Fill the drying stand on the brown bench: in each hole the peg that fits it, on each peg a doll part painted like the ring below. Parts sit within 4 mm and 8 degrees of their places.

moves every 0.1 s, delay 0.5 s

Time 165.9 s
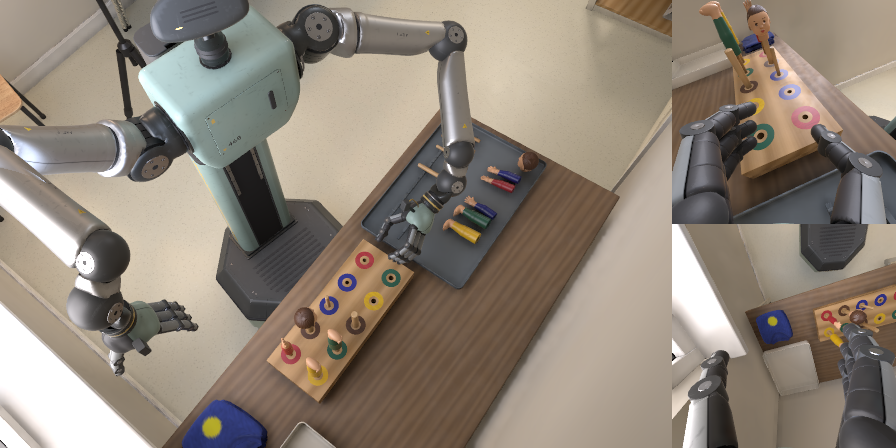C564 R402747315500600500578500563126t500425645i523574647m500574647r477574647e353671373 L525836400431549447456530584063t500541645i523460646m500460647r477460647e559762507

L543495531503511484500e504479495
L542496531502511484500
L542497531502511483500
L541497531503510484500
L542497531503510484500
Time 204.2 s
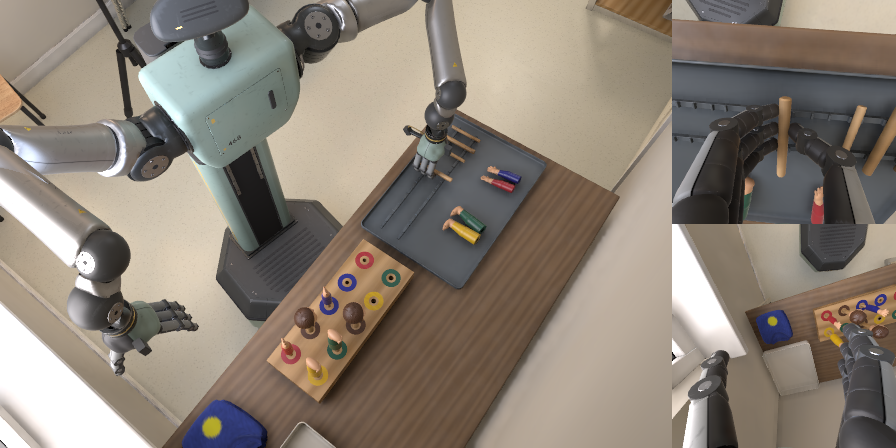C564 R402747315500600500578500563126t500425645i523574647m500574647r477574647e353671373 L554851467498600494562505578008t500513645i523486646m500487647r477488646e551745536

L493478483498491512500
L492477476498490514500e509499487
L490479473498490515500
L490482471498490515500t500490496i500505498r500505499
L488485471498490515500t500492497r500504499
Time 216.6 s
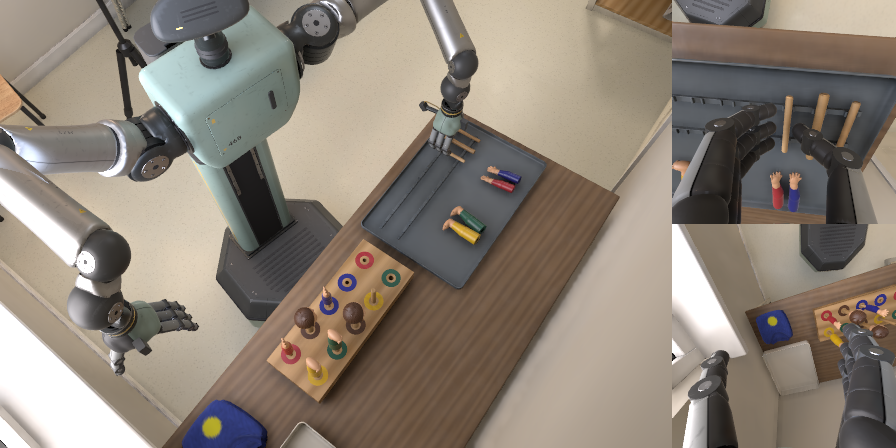C564 R403747315500600500578500563126t500425645i523574647m500574647r477574647e353672373 L567848484501600493562505578018t500519645i523483647m500483647r477483647e542739549

L498510500
L498506501
hold
hold
Lt500499501i500502500m500502500r500502500
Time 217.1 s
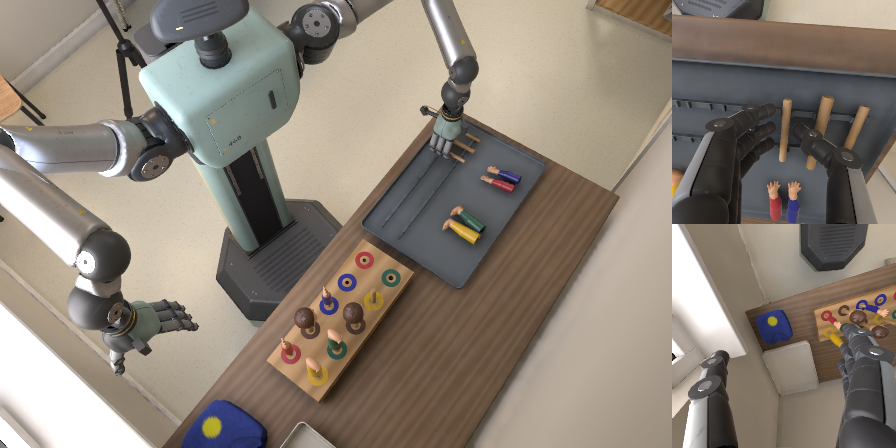C564 R403747315500600500578500563126t500425645i523574647m500574647r477574647e353672373 L568855484501600493562505578018t500519645i523483647m500483647r477483647e545741546

Lt500496501i500506500m500506500r500505500
Lt500496500r500505500
Lt500494500i500506500m500506500r500505500
Lt500494500i500506500m500506500r500505500
Lt500494500i500506500m500506500r500505500
Lt500500499i500503500m500501500r500505500
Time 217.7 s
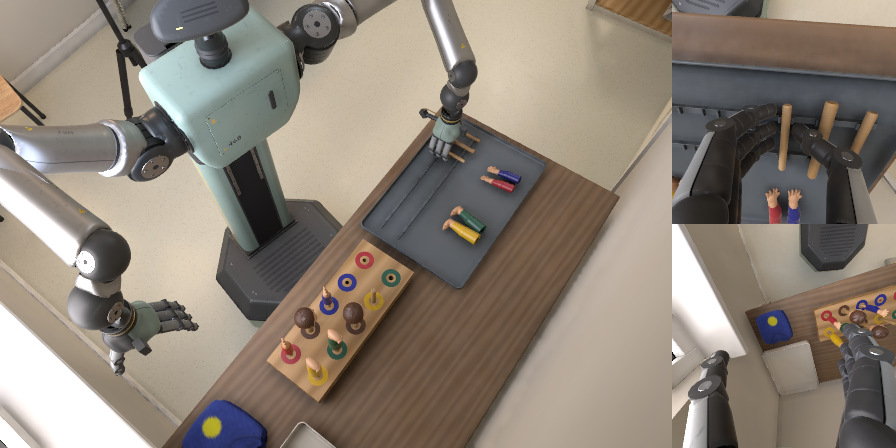C564 R403747315500600500578500563126t500425645i523574647m500574647r477574647e353672373 L568857485501600493562505578015t500518645i523484647m500485647r477484647e545741546

L499500500t500496498i500503498m500503498r500502499
Lt500491496i500504497m500505497r500503498
Lt500487495i500505497m500506497r500504498
Lt500486495i500506498m500506498r500504498
L499496500t500487495
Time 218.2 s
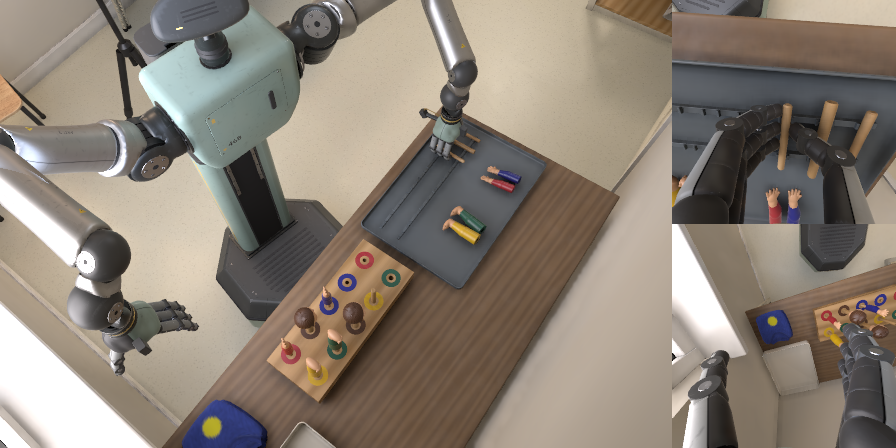C564 R403747315500600500578500563126t500425645i523574647m500574647r477574647e353672373 L568856485501600493562505578007t500514646i523490648m500490648r477490647e545741546

L499492500t500488495r500505498
L499487500m500507497
L499485501
L499490501
hold
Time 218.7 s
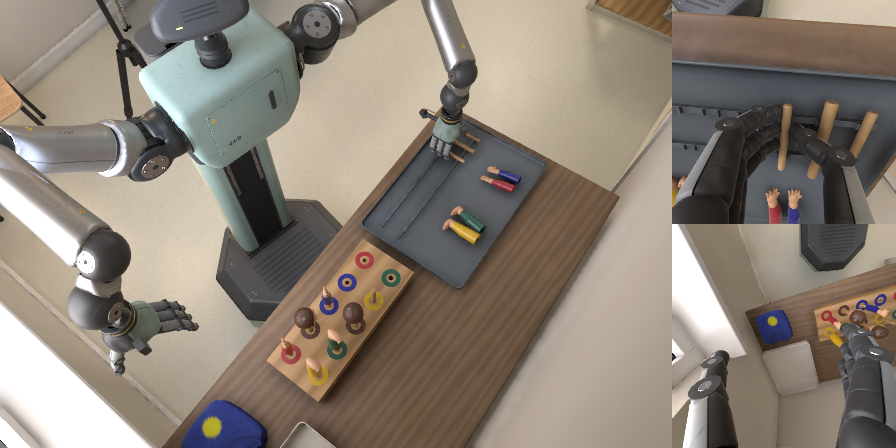C564 R403747315500600500578500563126t500425645i523574647m500574647r477574647e353672373 L568856485501600493562505578005t500513645i523491647m500490647r477490647e545741546

hold
hold
L496491494499497504500
L491482488499493509500
L487478481499491512500
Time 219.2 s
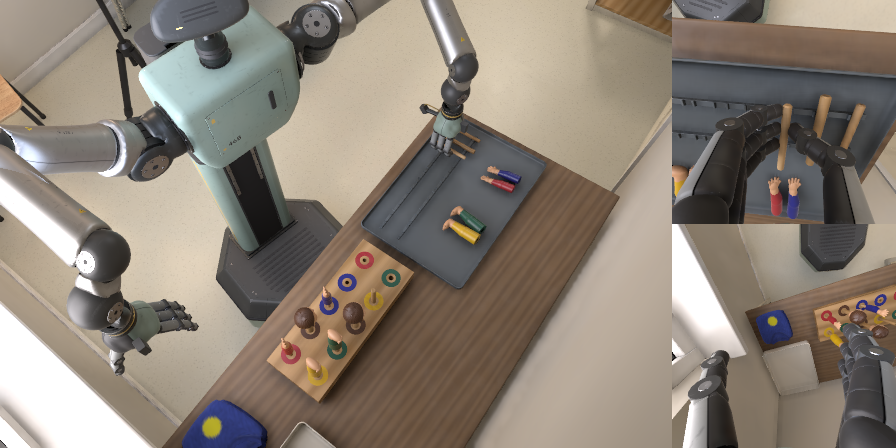C564 R402747315500600500578500563126t500425645i523574647m500574647r477574647e353672373 L568851485501600493562505578005t500513645i523491647m500490647r477490647e543739548

L483477474499490514500
L481479471499490515500
L479482469498490516500
L478485468498490516500
L478487467498489515500
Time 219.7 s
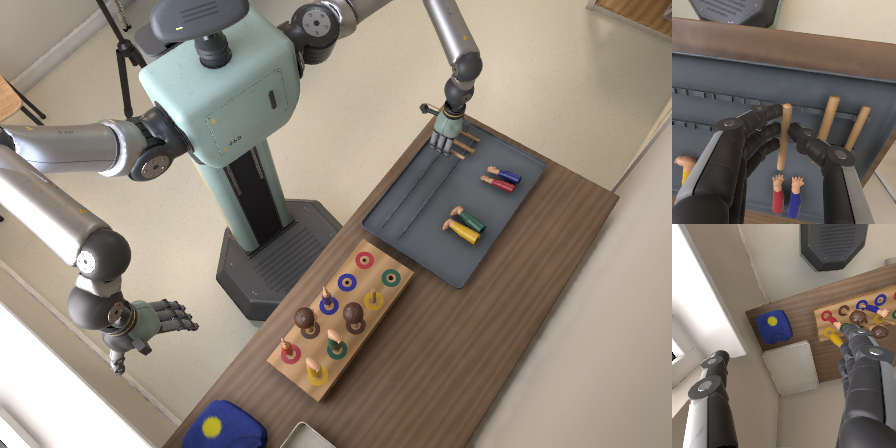C564 R403747315500600500578500563126t500425645i523574647m500574647r477574647e353672373 L563844478488599491552514584005t500513645i523491647m500490647r477490647e545740546

L478488467498489515500e512503483
L478490467498490515500e511501483
L477491467498490515500
L477492467498489515500
L477493468498489515500
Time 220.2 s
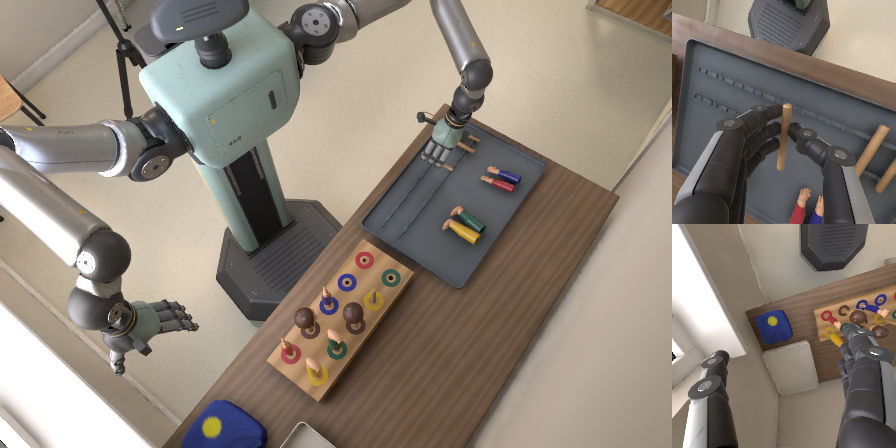C564 R403747315500600500578500563126t500425645i523574647m500574647r477574647e353672373 L552836462465592484531527591005t500513645i523491647m500490647r477490647e551743537

L477493467498489516500
L477494467497490515500
L477495467497490515500
L476496467498489515500
L476496466498489515500
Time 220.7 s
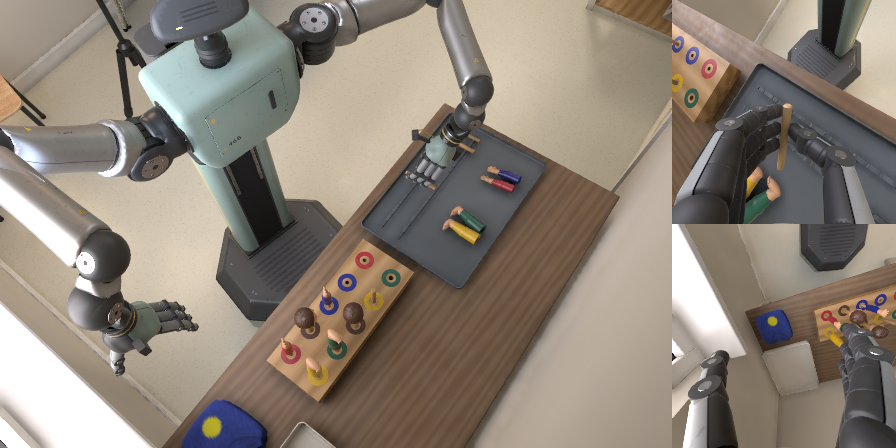C564 R403747315500600500578500563126t500425645i523574647m500574647r477574647e353671373 L539831444444579473503534594005t500513645i523491647m500490647r477490647e555745529

L476497467497489515500
L477497467497489515500
L477498467498489515500
L476499467498489515500e501517487
L476499466497489515500e500519487
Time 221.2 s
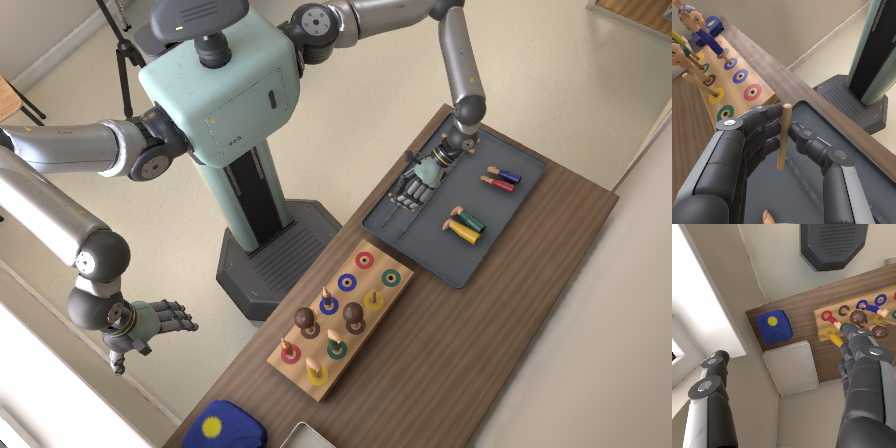C564 R402747315500600500578500563126t500425645i523574647m500574647r477574647e353671373 L524828423430557458472533590005t500513645i523491647m500490647r477490647e557750522

L476500466497488514500e499523485
L476502467498488514500
L475502467498489515500
L476504467498489515500
L476506468498489514500
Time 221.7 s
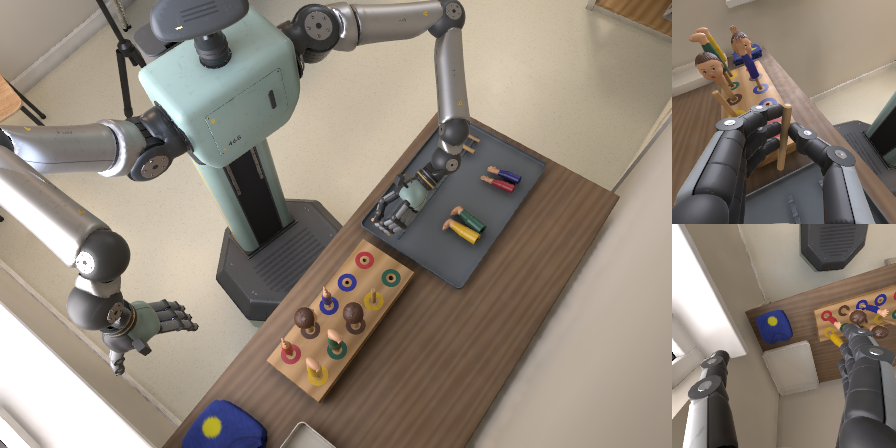C564 R402747315500600500578500563126t500425645i523574647m500574647r477574647e353671373 L512827407426537444449524583005t500513645i523491647m500490647r477490647e558760516

L478507471498489513500
L482508477498490512500
L487507484498492509500
L492505490499495506500
L496503494500497503500
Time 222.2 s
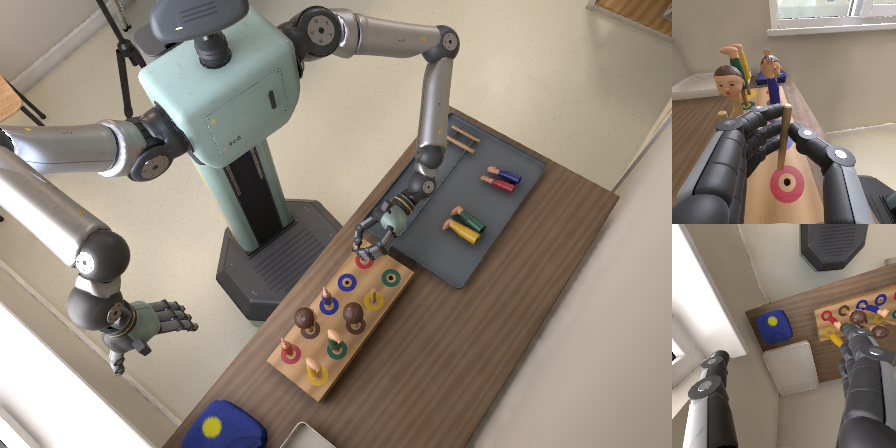C564 R402747315500600500578500563126t500425645i523574647m500574647r477574647e353671373 L498829388432516429429509570005t500513645i523491647m500490647r477490647e554776507

L497501498
L498500500
L499500500
hold
hold
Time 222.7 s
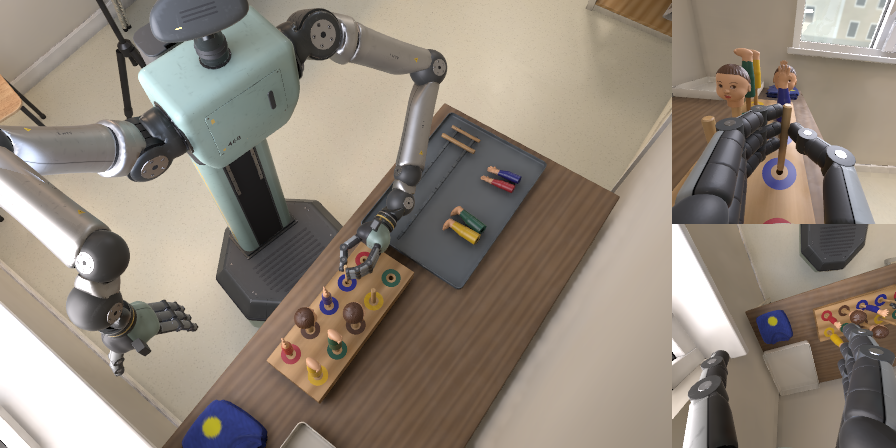C564 R402747315500600500578500563126t500425645i523574647m500574647r477574647e353671373 L492832379439505421421498561005t500513645i523491647m500490647r477490647e548787503

hold
hold
Lr500507497
L500499502
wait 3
L500501501
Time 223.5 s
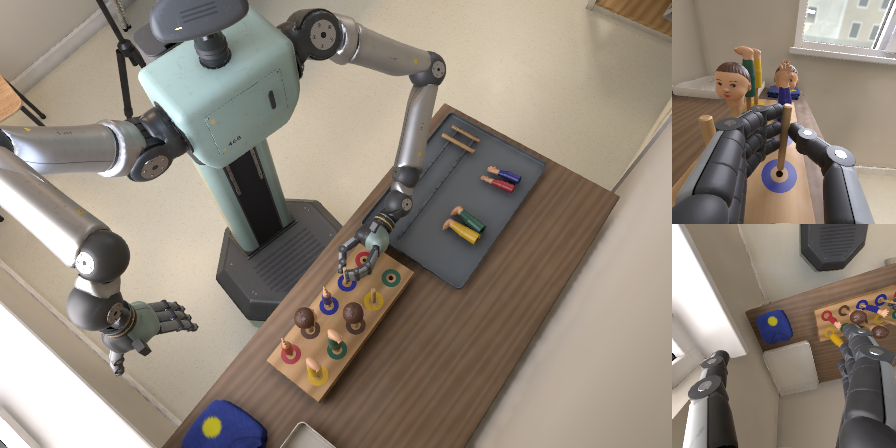C564 R402747314500600500578500563126t500425645i523574647m500574647r477574647e353671373 L492832379439505421421498561005t500513645i523491647m500490647r477490647e548788502

L501503502
L501504502
L500504501
L499504501
hold
L500501501
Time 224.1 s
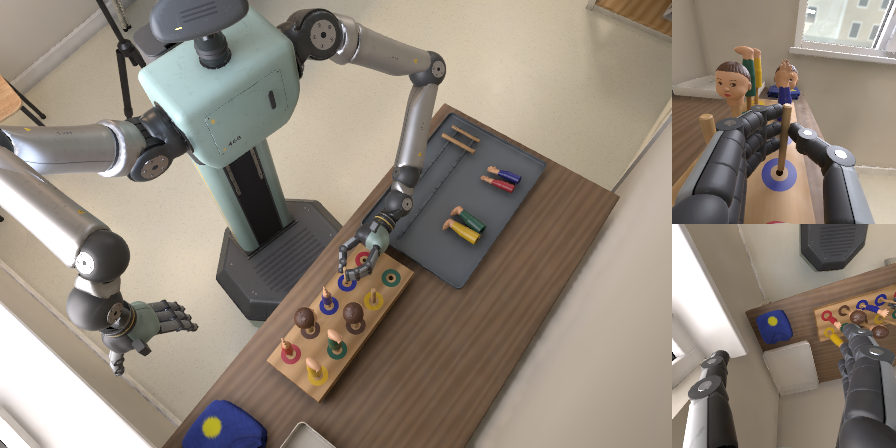C564 R402747314500600500578500563126t500425645i523574647m500574647r477574647e353671373 L492833380439505421421498561005t500513645i523491647m500490647r477490646e548788503

L500501501
L500501501
L500502501
L499503501
L499504501
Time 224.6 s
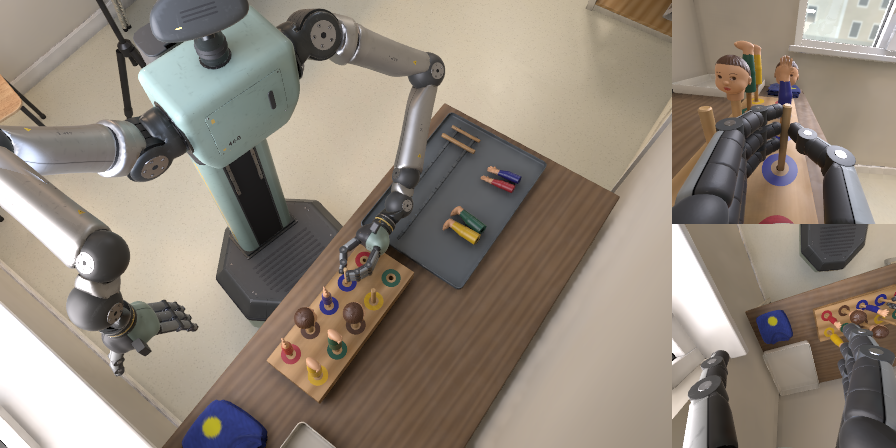C564 R402747314500600500578500563126t500425645i523574647m500574647r477574647e353671373 L492835380439505421421498561005t500513645i523491647m500490647r477490646e548788502

L500505501
L500505501e500501496
L500505501e500501496
L500505501e499502496
L499505501
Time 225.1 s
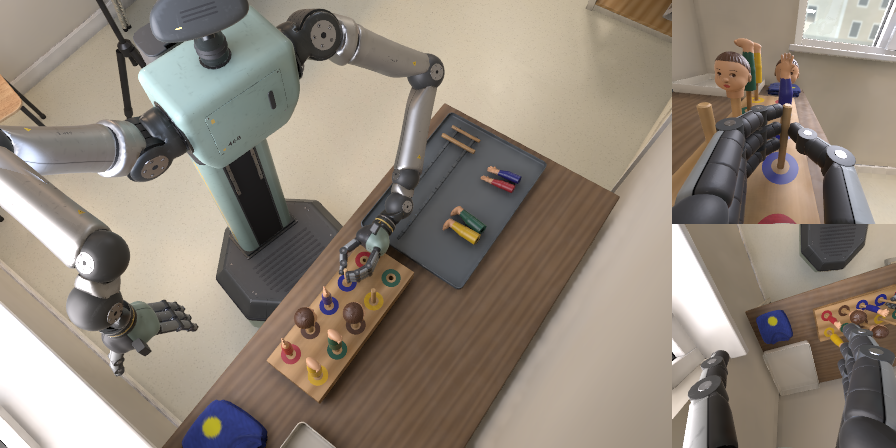C564 R402747314500600500578500563126t500425645i523574647m500574647r477574647e353671373 L492837380439505421421498561005t500513645i523491647m500490647r477490646e547789502

L499505501
L500505501
L500505501
L500504501
hold
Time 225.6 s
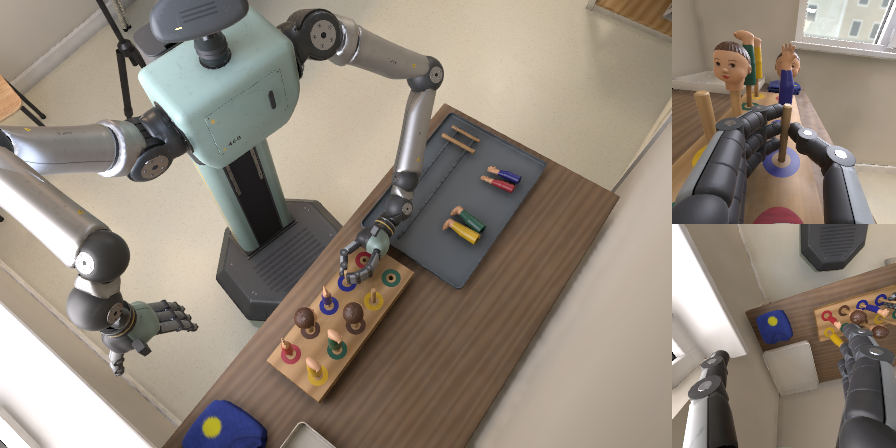C564 R402747314500600500578500563126t500425645i523574647m500574647r477574647e353671373 L492840380439505421421498561005t500513645i523491647m500490647r477490646e547790501

hold
Lt500492496i500505497m500505498r500504498
Lt500497499i500502499m500502499r500502499
Lt500501500i500499500m500499500r500499500
hold
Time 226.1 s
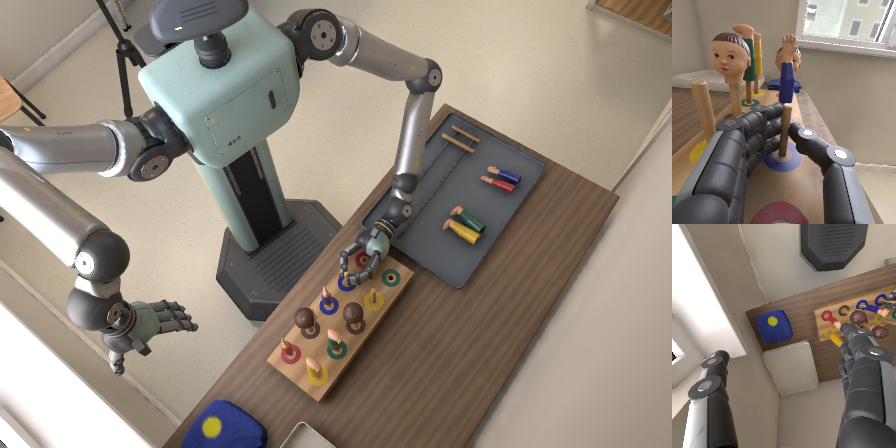C564 R402747315500600500578500563126t500425645i523574647m500574647r477574647e353671373 L492842379439505421421498561005t500513645i523491647m500490647r477490646e546791500

Lt500501500i500499500m500499500r500499500
Li500499500m500499500r500499500
Lt500503500i500497500m500497500r500497500
Lt500505500i500494500m500494500r500495500
hold
Lt500502499
Lt500500499m500499499
hold
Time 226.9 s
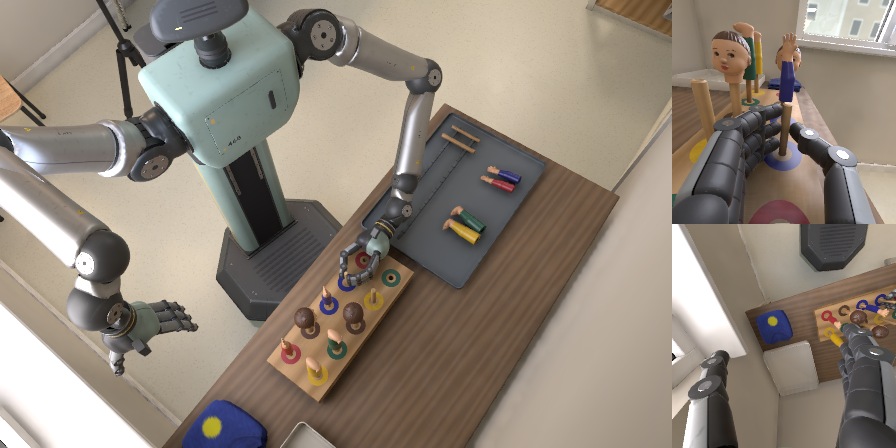C564 R402747314500600500578500563126t500425645i523574647m500574647r477574647e353671373 L492842380439505421421498561011t500516646i523488647m500488647r477487647e546791500

Lt500501500i500499500m500499500r500498500
L502499504t500504500i500495499m500495500r500495500
L504498507500502498500t500508500i500492499m500492500r500492500
L508498511501505493500t500510500i500490500m500490500r500490500
L512497514501507489500m500492500
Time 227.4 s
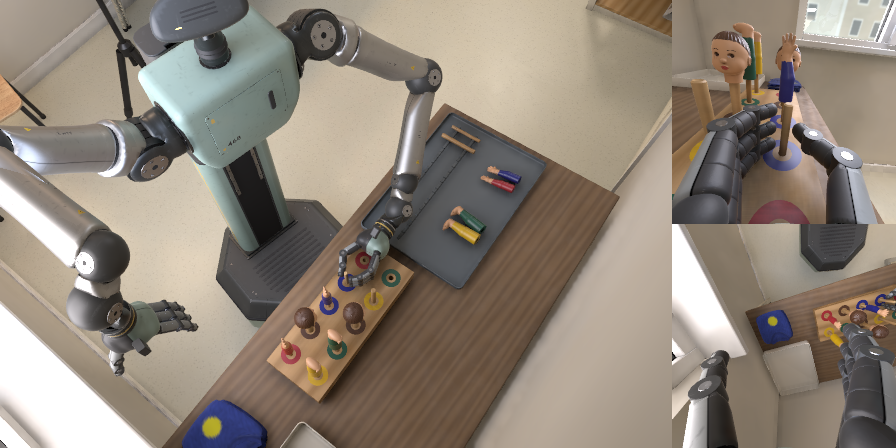C564 R402747314500600500578500563126t500425645i523574647m500574647r477574647e353671373 L492842380439505421421498561017t500519645i523483647m500484646r477483647e546791500

L518495516502509487500
L519495518503511486500i500498500
L522494518502511484500
L523495517502511484500
L523494515503511485500e513472495
L524494514503511485500e513471491
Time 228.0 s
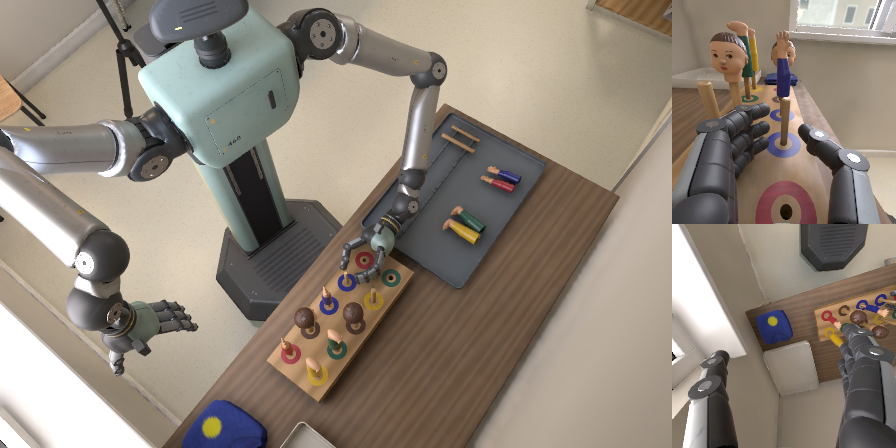C564 R402747315500600500578500563126t500425645i523574647m500574647r477574647e353671373 L498841385433515427427508568038t500528645i523473647m500473647r477473647e551783502

L524495513503511485500e510475492
L524496512503511485500e508477491
L524496512503511484500
L524496511503511484500
L525496511503511485500
